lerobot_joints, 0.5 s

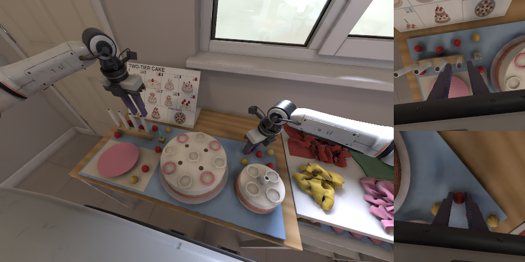R joints 81 30 -98 84 -99 69 -164, 535 -124 37, 11 9 -99, 64 -77 0, 29. L joints 79 64 -69 98 -98 95 -147, 494 364 193, 13 0 -99, -1 -100 0, 36. Torso joints 308. Base. Camera 146 20 554, 64 17 -75, 26 -97 0
{"right_j1.pos": 80.6, "right_j2.pos": 29.6, "right_j3.pos": -97.7, "right_j4.pos": 83.5, "right_j5.pos": -99.1, "right_j6.pos": 68.9, "right_j7.pos": -163.7, "right_grip.pos": 23, "left_j1.pos": 79.1, "left_j2.pos": 63.6, "left_j3.pos": -69.2, "left_j4.pos": 98.5, "left_j5.pos": -97.6, "left_j6.pos": 95.1, "left_j7.pos": -147.2, "left_grip.pos": 28, "t1.pos": 307.6, "forward.pos": 0.0, "left.pos": 0.0, "turn_left.pos": 0.0}

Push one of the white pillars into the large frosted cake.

{"right_j1.pos": 84.5, "right_j2.pos": 30.3, "right_j3.pos": -95.8, "right_j4.pos": 86.9, "right_j5.pos": -96.7, "right_j6.pos": 73.4, "right_j7.pos": -161.6, "right_grip.pos": 20, "left_j1.pos": 79.1, "left_j2.pos": 63.6, "left_j3.pos": -69.2, "left_j4.pos": 98.5, "left_j5.pos": -97.6, "left_j6.pos": 95.1, "left_j7.pos": -147.2, "left_grip.pos": 28, "t1.pos": 307.7, "forward.pos": 0.1, "left.pos": 0.0, "turn_left.pos": 0.0}
